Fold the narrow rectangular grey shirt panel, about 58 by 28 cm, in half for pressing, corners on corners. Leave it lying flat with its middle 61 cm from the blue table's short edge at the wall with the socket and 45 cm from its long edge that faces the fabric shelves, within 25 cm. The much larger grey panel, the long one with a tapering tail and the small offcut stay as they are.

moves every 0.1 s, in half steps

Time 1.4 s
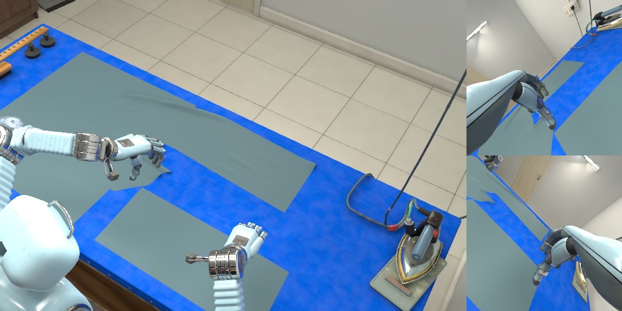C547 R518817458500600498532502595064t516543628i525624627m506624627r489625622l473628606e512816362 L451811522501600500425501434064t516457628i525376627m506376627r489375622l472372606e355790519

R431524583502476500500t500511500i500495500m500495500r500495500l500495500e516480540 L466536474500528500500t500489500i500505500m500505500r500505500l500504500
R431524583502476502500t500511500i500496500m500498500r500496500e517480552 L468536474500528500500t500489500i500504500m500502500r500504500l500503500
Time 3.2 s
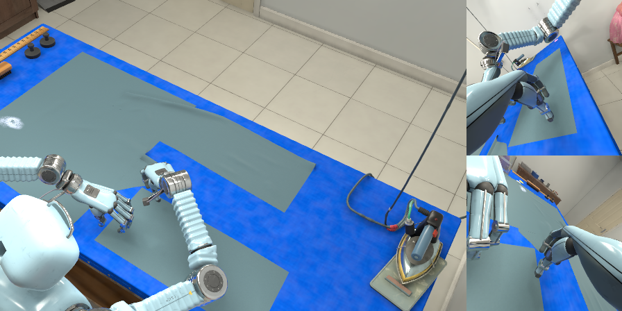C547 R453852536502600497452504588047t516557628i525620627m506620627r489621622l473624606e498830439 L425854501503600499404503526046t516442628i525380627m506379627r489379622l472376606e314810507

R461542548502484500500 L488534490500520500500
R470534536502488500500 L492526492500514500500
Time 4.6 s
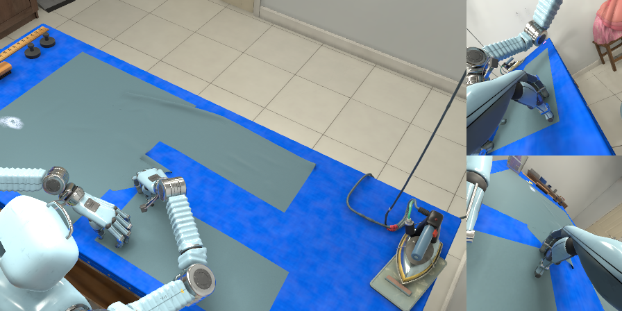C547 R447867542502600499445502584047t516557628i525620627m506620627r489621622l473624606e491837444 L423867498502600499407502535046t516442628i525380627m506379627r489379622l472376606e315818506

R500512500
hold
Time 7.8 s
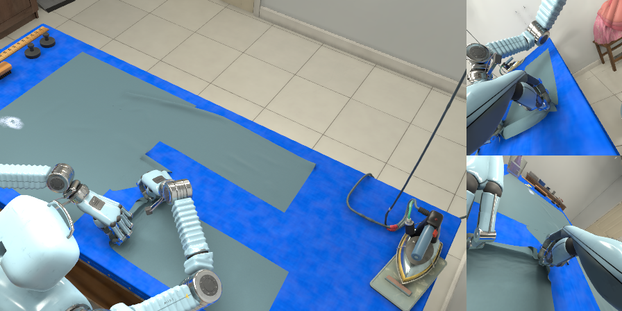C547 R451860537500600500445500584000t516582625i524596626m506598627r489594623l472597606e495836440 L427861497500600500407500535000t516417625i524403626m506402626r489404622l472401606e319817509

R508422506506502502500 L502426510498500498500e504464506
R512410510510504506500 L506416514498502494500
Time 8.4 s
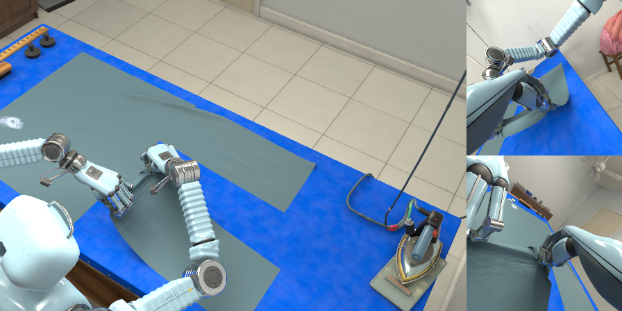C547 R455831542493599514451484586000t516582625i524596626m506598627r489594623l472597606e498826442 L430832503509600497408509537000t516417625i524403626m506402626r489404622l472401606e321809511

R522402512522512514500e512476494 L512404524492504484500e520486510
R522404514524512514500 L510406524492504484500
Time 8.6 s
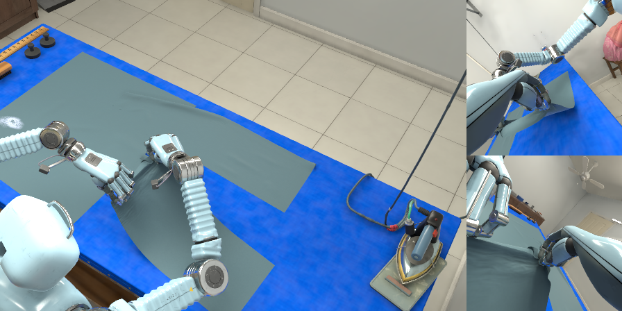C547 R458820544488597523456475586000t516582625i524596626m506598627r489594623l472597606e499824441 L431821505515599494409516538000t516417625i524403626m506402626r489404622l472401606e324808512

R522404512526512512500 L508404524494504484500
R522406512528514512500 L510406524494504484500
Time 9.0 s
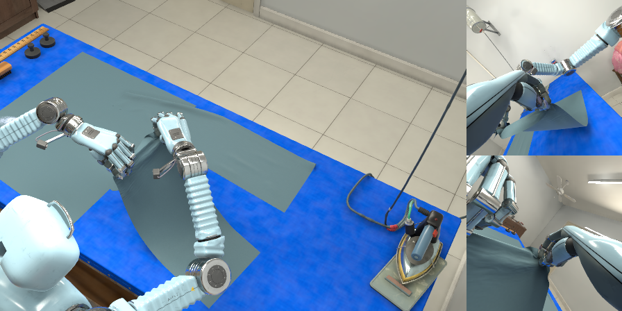C547 R462798548483589543467454582000t516582625i524596626m506598627r489594623l472597606e500821441 L434800511527595488413530540000t516417625i524403626m506402626r489404622l472401606e330806515

R520406514530514510500 L510406524492506482500e540478514
R518406514530512510500 L510404524492504484500
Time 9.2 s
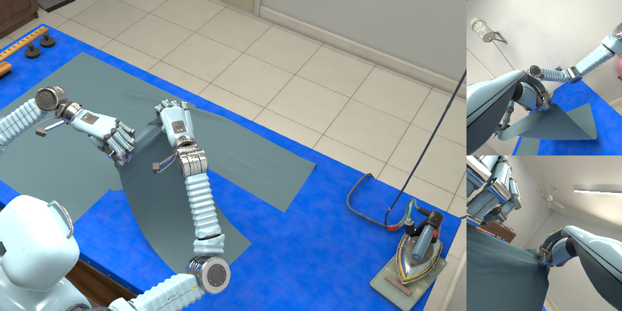C547 R464787550482582554474443578000t516582625i524596626m506598627r489594623l472597606e500819442 L435789513533593484417537541000t516417625i524403626m506402626r489404622l472401606e335803517

R518408514528512508500 L512404524492502484500
R518408514528512508500 L512406524492502484500
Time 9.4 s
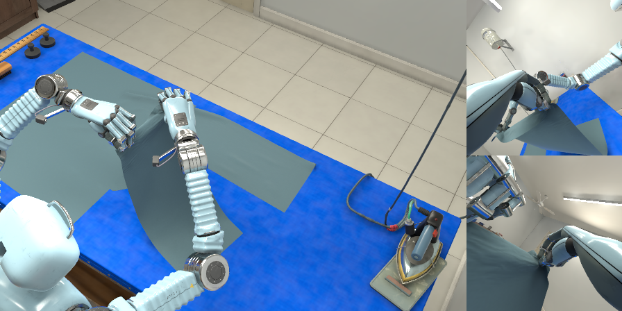C547 R467777552482576563479434573000t516583625i524596627m506598627r489594623l472597606e498817443 L437778516538590480420543541000t516417625i524403626m506402626r489404622l472401606e340800518

R516406514526510508500 L512406522492502484500
R516406516524510506500 L514404522494502486500e548454501
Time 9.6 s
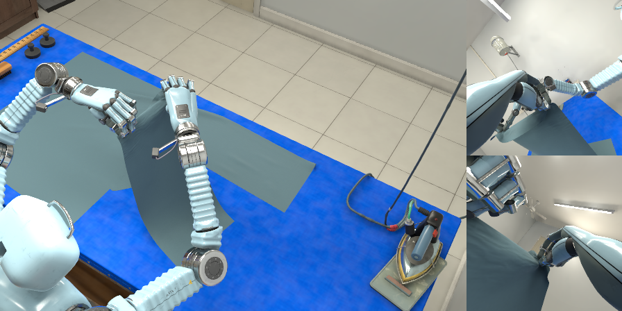C547 R468766554482568571484427566000t516583625i524596627m506598627r489594623l472597606e497815446 L439767519543587477423549540000t516417625i524403626m506402626r489404622l472401606e346797519

R516406518524508504500 L514404522494500488500
R516408518522506504500 L514404520494500488500
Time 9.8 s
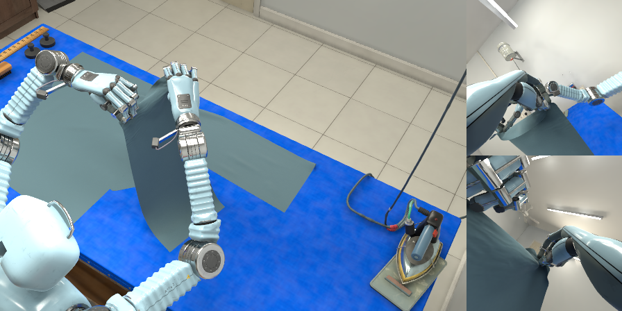C547 R470755556484562577487421560000t516583625i524596627m506598627r489594623l472597606e495811448 L440756521547585474425553540000t516417625i524403626m506402626r489404622l472401606e352791519

R516414516518506504500 L514412520496498490500
R514422514514506502500 L512422518498498492500
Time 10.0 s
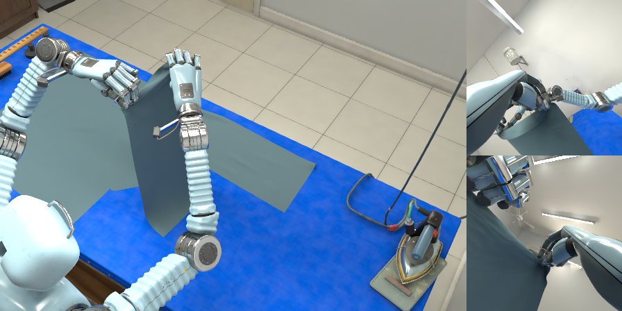C547 R472745558484556581489417555000t516583624i524595626m506598627r489594623l472597606e492805451 L442746523550582473427557538000t516417625i524403626m506402626r489404622l472401606e359784518

R510432512 L510432514
R508444510 L510444512
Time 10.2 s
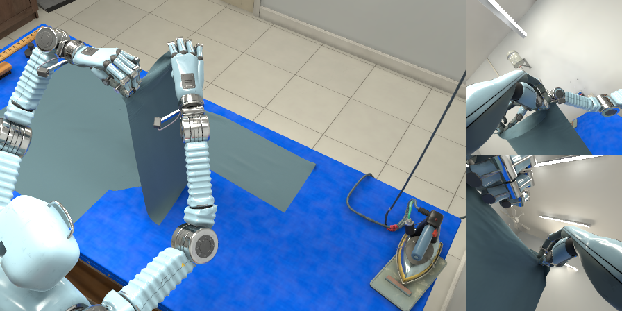C547 R473737560485554583490416553000t517583624i524595626m506598627r489594623l472597606e490799453 L443739525552581472429559538000t516417625i524403626m506402626r489404622l472401606e364778516

R506456508502500500500 L508458508
R506468506 L506468506
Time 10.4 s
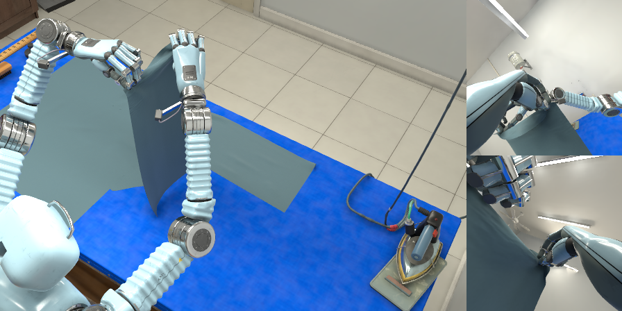C547 R474732561485553583490415552000t517583624i524595626m506598627r489594623l472597606e488795453 L444734526552581472429559538000t516417625i524403626m506402626r489404622l472401606e369771513

R502484502 L504482504
R500494500
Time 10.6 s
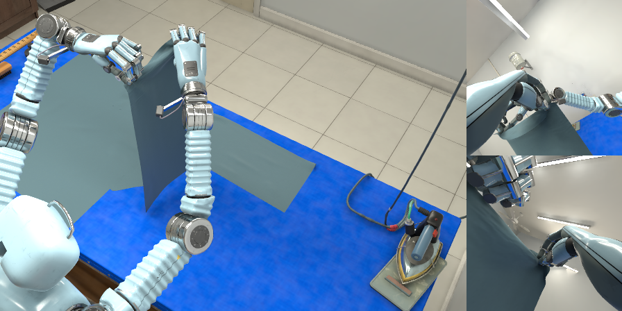C547 R475730561485553583490415552000t517583624i524595626m506598627r489594623l472597606e487792454 L445731526552581473428559538000t516417625i524403626m506402626r489404622l472401606e371768511

hold
hold
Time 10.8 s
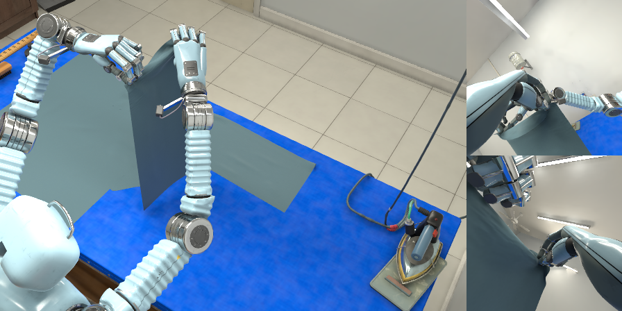C547 R475730562485553583490415552000t517583624i524595626m506598627r489594623l472597606e487792454 L445732526552581473428558538000t516417625i524403626m506402626r489404622l472401606e371768511

hold
R500500498
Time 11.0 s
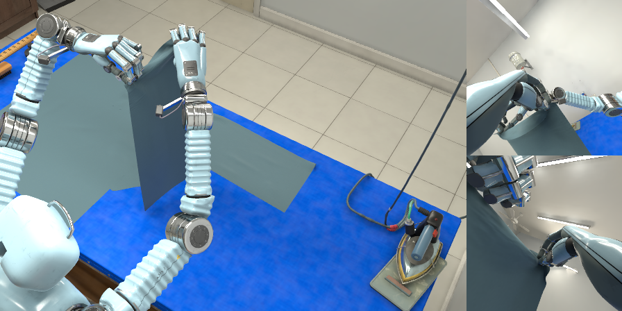C547 R475730562485553583490415552000t517583624i524595626m506598627r489594623l472597606e487792454 L445732527552581473428558538000t516417625i524403626m506402626r489404622l472401606e371768511

hold
hold
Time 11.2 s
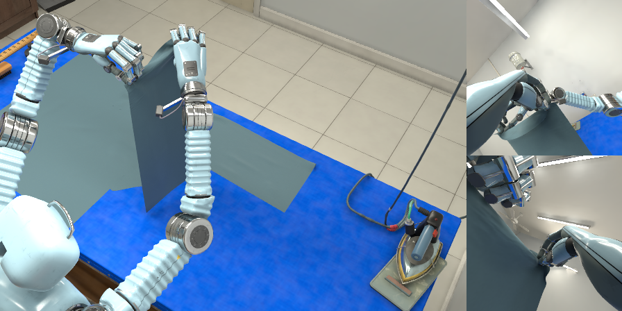C547 R475730562485553583490415552000t517583624i524595626m506598627r489594623l472597606e487793454 L445732527552581473428558538000t516417625i524403626m506402626r489404622l472401606e371768511

hold
hold
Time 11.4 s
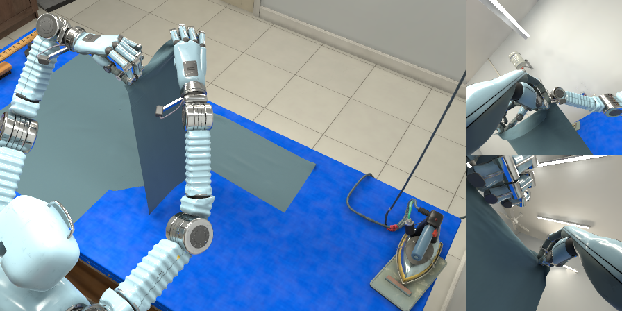C547 R475730562485553583490415552000t517583624i524595626m506598627r489594623l472597606e487793454 L445732527552581473428558538000t516417625i524403626m506402626r489404622l472401606e371768511

hold
hold
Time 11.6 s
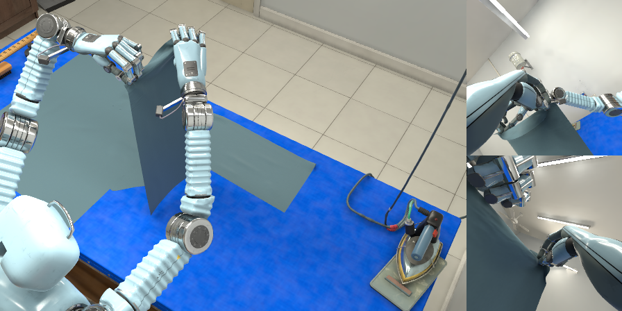C547 R475730562485553583490415552000t517583624i524595626m506598627r489594623l472597606e487793454 L445732527552581473428558538000t516417625i524403626m506402626r489404622l472401606e371768511

hold
hold
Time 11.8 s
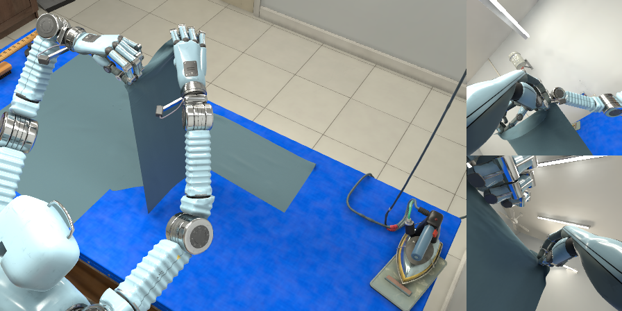C547 R475730562485553583490415552000t517583624i524595626m506598627r489594623l472597606e487793454 L445732527552581473428558538000t516417625i524403626m506402626r489404622l472401606e371768511

hold
hold
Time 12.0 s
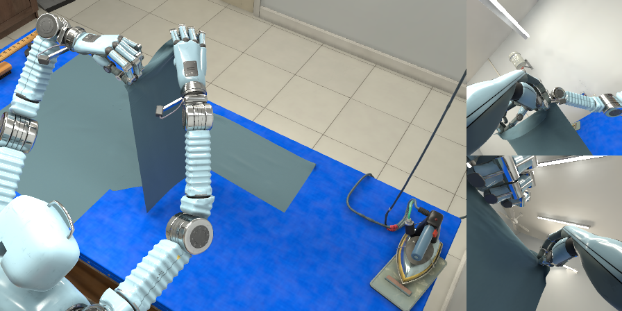C547 R475730562485553583490415552000t517583624i524595626m506598627r489594623l472597606e487793454 L445732527552581473428558538000t516417625i524403626m506402626r489404622l472401606e371768511

hold
hold
hold
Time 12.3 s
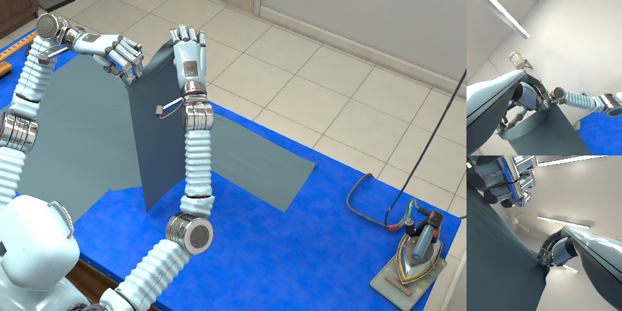C547 R475730562485553583490415552000t517583624i524595626m506598627r489594623l472597606e487793454 L445732527552581473428558538000t516417625i524403626m506402626r489404622l472401606e371768511

R500498498 L498492498
R500496498 L498486498
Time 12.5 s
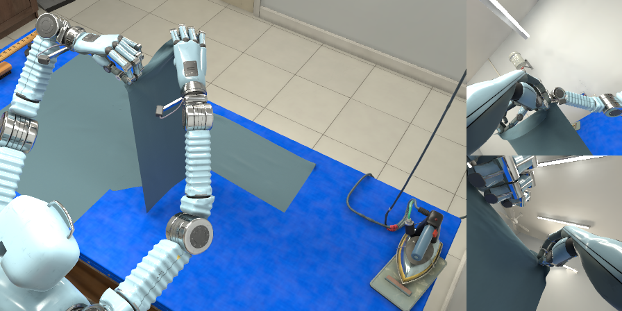C547 R475730562485553583490415552000t517583624i524595626m506598627r489594623l472597606e487793454 L445731527552581473428559538000t516417625i524403626m506402626r489404622l472401606e372767510

R500494498 L500484498
R500498498 L502488498500500500500
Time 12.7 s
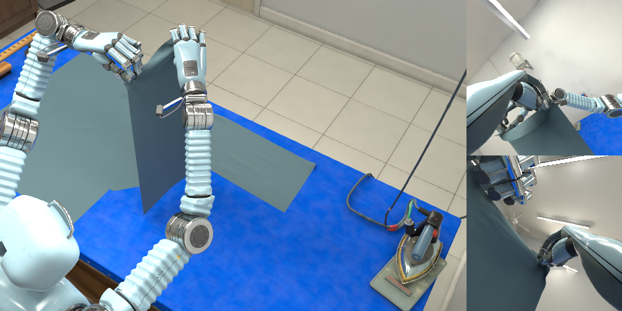C547 R475729561485553583490415552000t517583624i524595626m506598627r489594623l472597606e487792454 L445729527552581473428559538000t516417625i524403626m506402626r489404622l472401606e373764508

R506512494 L508504492
R516528486 L516524486
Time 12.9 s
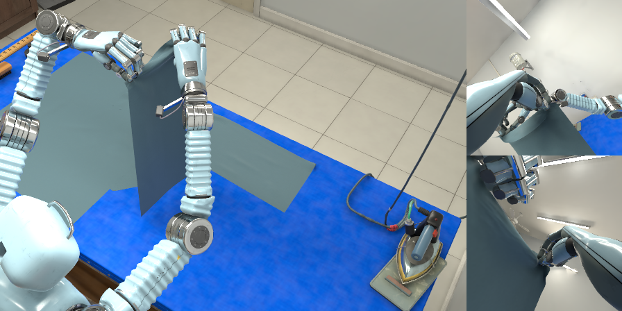C547 R475730561485553583490415552000t517583624i524595626m506598627r489594623l472597606e488793453 L445729526552581473428559538000t516417625i524403626m506402626r489404622l472401606e373765509

R528544478 L526542478e468566540
R540550468 L538552468e466570534
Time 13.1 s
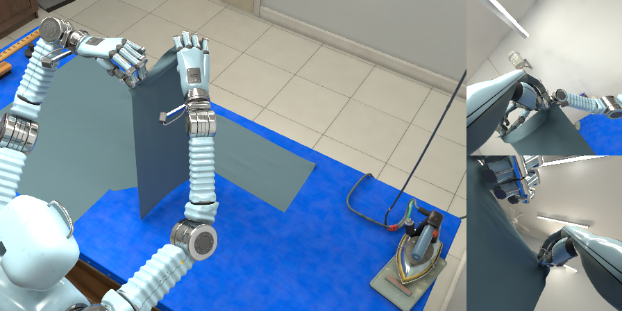C547 R478735559485553584490415552000t517583624i524595626m506598627r489594623l472597606e491798451 L448734524552581473428558538000t516417625i524403626m506402626r489404622l472401606e370772513

R553548453496498500500 L551550451500500502500
R565544445494498500500 L563544443
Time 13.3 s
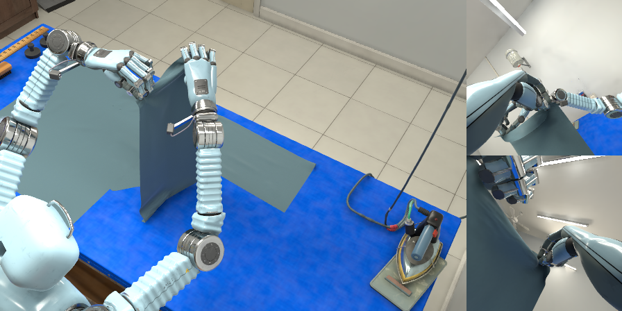C547 R483741554485554583490416553000t517583624i524595626m506598627r489594623l472597606e496804447 L453740519551582473428558538000t516417625i524403626m506402626r489404622l472401606e368778516

R573532437494498500500 L571532437500500502500
R575524437 L575522435
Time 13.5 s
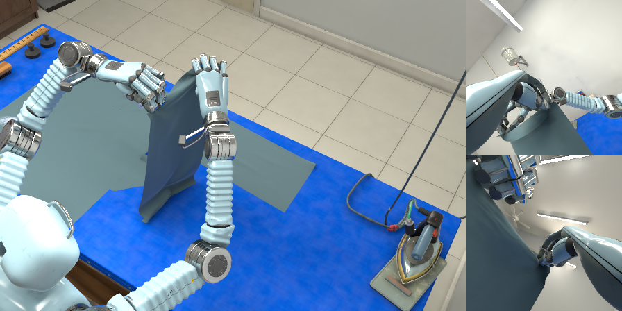C547 R492745548485555582490417555000t517583624i524595626m506598627r489594623l472597606e501807442 L461744513550582473427557538000t516417625i524403626m506402626r489404622l472401606e369782517

R575516435496498500500 L575516435502500500500e532502496
R575516435496498498500e531510450 L575518437502500502500
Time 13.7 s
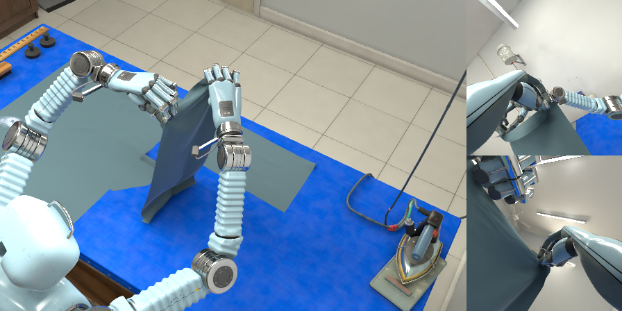C547 R500747540484556581490417555000t517583624i524595626m506598627r489594623l472597606e505809436 L470746506550583474427556538000t516417625i524403626m506402626r489404622l472401606e373782516

R573526439494498498500 L571526437
R567534441492498498500 L567536439502500502500
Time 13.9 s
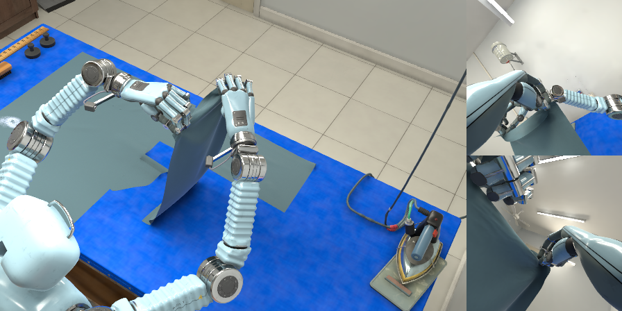C547 R508749534484558580488418557000t517583624i524595626m506598627r489594623l472597606e508810431 L478748499549583474426555539000t516417625i524403626m506402626r489404622l472401606e377782516

R561556451488496498500 L561556449504500506500
R555566457484496498500 L557566453504500508500
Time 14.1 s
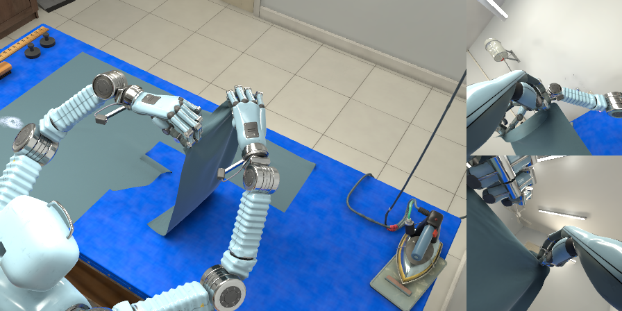C547 R515755528484561577487421560000t517583624i524595626m506598627r489594623l472597606e510813426 L485754493547585475425553540000t516417625i524403626m506402626r489404622l472401606e381784515

R552570459482496496500 L551572455504500508500
R548572461480494494500 L547572457506500510500
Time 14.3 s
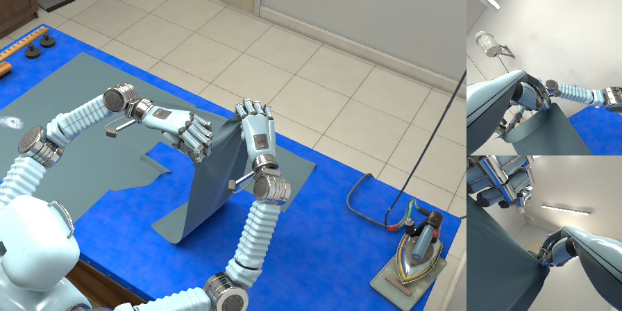C547 R521764523483566573485425565000t517583624i524595626m506597627r489594623l472597606e511815422 L491763488544587477423550540000t516417625i524403626m506402626r489404622l472401606e384786515

R548574463480494494500 L548574459506500512500
R548574463478494494500 L550576459506500512500e532508490
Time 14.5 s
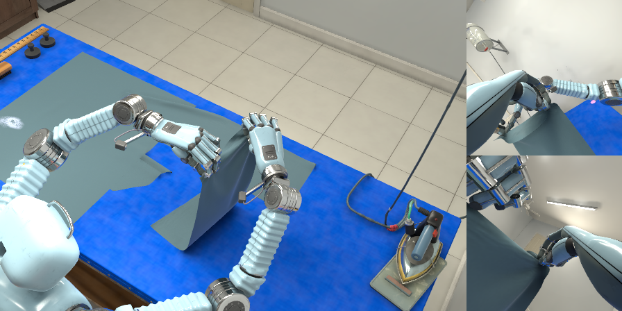C547 R526772519483572568482430570000t517583624i524595626m506597627r489594623l472597606e512816419 L496771484540589479421545542000t516417625i524403626m506402626r489404622l472401606e387788514

R548572461478494494500 L550576459506500510500e530506490
R546572461478494494500 L547574457506500510500
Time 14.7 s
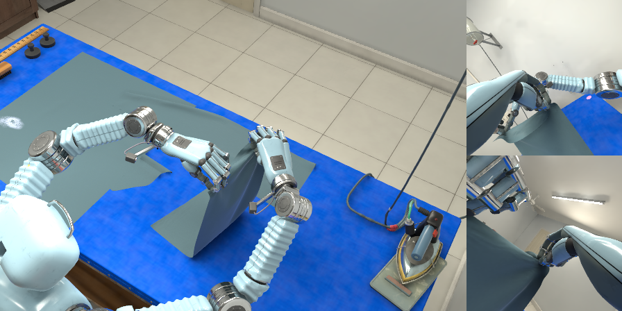C547 R531780515483577561479437574000t517583624i524595626m506597627r489594623l472597606e513816417 L501780479536591481419541543000t516417625i524403626m506402626r489404622l472401606e391788513

R548574465476494494500 L550576459508500512500
R546570463476494492500 L549572457508500514500
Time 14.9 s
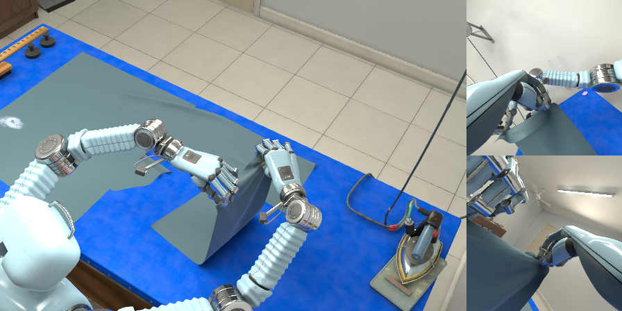C547 R537789511484583554476444579000t517583624i524595626m506597627r489594623l472597606e514815415 L507788475532593483418536544000t516417625i524403626m506402626r489404622l472401606e395789511

R546572461476494492500 L547574457506500514500
R546572465476494492500 L548572459506498512500
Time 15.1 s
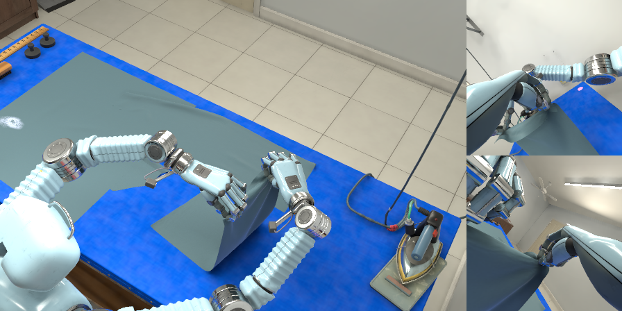C547 R542798506485588546472452583000t517583624i524595626m506597627r489594623l472597606e514813414 L512797470526595485416530545000t516417625i524403626m506402626r489404622l472401606e401790508

R542566469478494492500 L544566463508498510500
R534554472482494492500 L536556468506500508500e540500472
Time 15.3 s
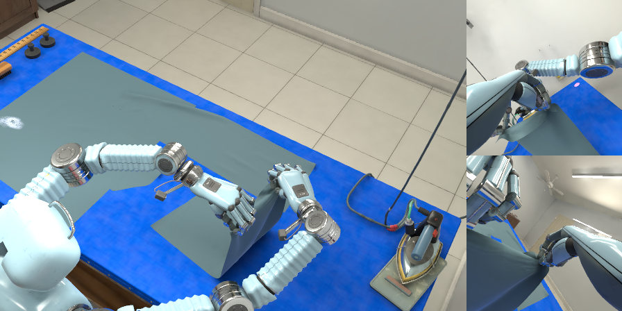C547 R547806502486591538469459586000t516583624i524595626m506597627r489594623l472597606e514810415 L517805466522597488414525545000t516417625i524403626m506402626r489404622l472401606e406791505

R526542478486496494500 L528544476504500506500e532500476
R518530486490498496500 L520532482504500504500e524506482
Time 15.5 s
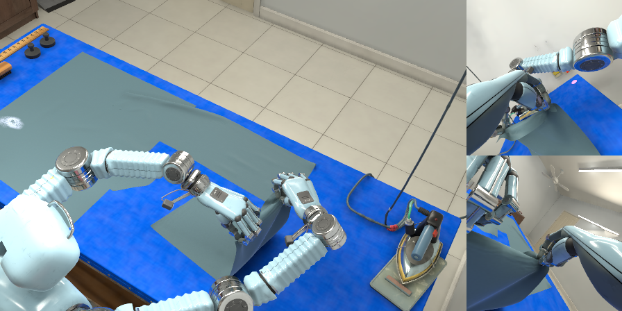C547 R550811499487593534467464587000t516583624i524595626m506597627r489594622l472597606e514806417 L520810463519598490414522546000t516417625i524403626m506402626r489404622l472401606e410791502

R508518494 L510518492
R502504498
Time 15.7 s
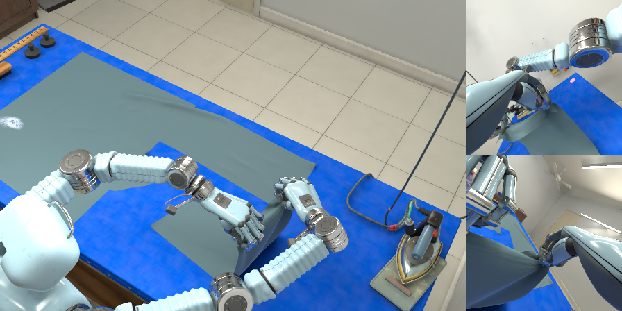C547 R552813498488594531466466588000t517584624i524595626m506597627r489594623l472597606e514805417 L522812462518598491414520546000t516417625i524403626m506402626r489404622l472401606e411792501

hold
R498498500498500500500
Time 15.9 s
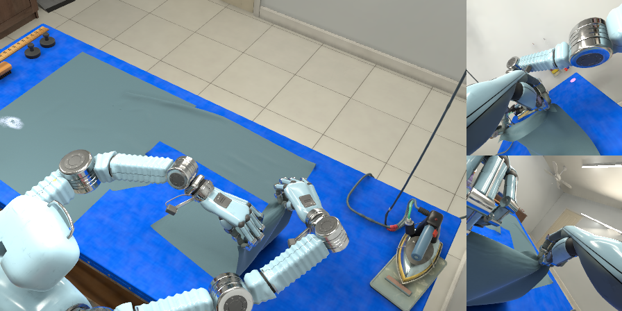C547 R552813498488594531466467588000t517584624i524594626m506597627r489594622l472597606e514805417 L522812462518598491414521546000t516417625i524403626m506402626r489404622l472401606e411792501

R498498500
hold
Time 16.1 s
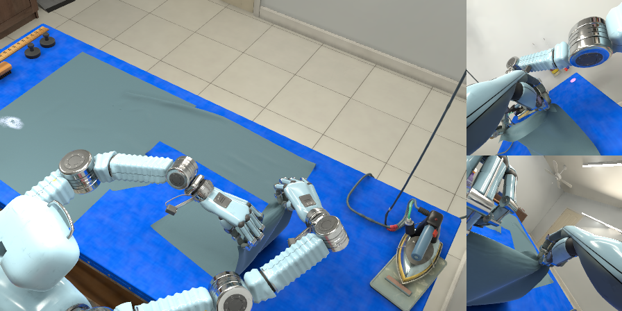C547 R552813498488595530466467588000t517584624i524594626m506597627r489594623l472597606e513804418 L522812462518598491414521546000t516417625i524403626m506402626r489404622l472401606e411792501

hold
hold
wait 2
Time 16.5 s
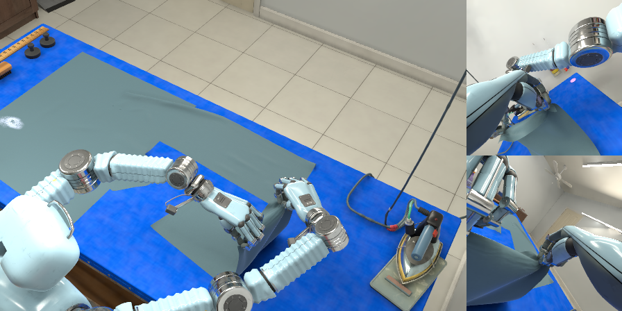C547 R552813498488595530466467588000t517584624i524594626m506597627r489594623l472597606e514805418 L522812462518598491414521546000t516417625i524403626m506402626r489404622l472401606e411792501

L496498498
hold
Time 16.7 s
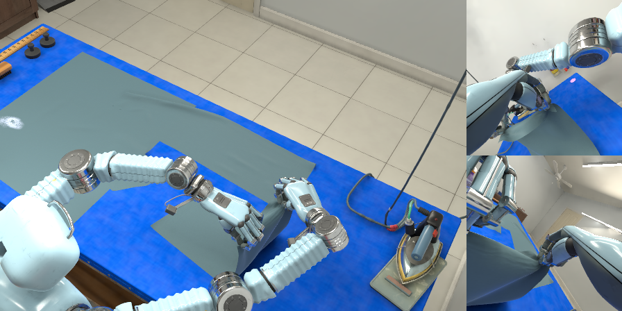C547 R552813498488594530466467588000t517584624i524594626m506597627r489594623l472597606e513805418 L521812462518598491414521546000t516417625i524403626m506402626r489404622l472401606e411792501

hold
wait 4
R488512510 L488512510500500502500
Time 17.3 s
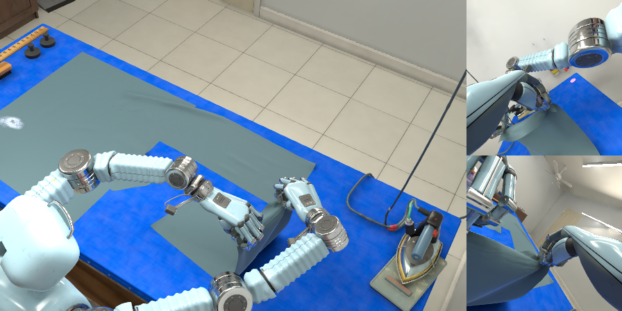C547 R552813498488595530466467588000t517584624i524594626m506597627r489594623l472597606e513805418 L521812462518598491414521546000t516417625i524403626m506402626r489404622l472401606e411792501

R478524520 L476524522
R466538530500498498500 L466536532502500504500
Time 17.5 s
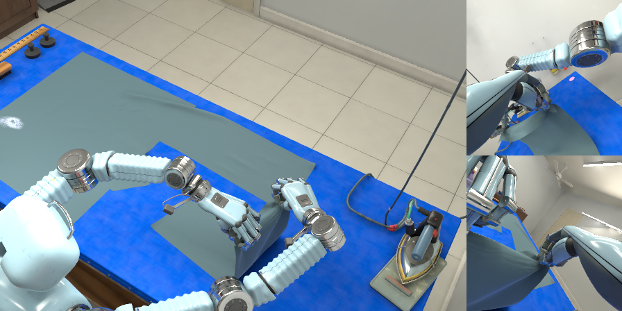C547 R550816500488595530466467588000t517584624i524594626m506597627r489594623l472597606e514809417 L519815464518598491413520546000t516417625i524403626m506402626r489404622l472401606e409794503

R458544539 L456546539502500506500
R453554545498498500500 L449554545502502506500
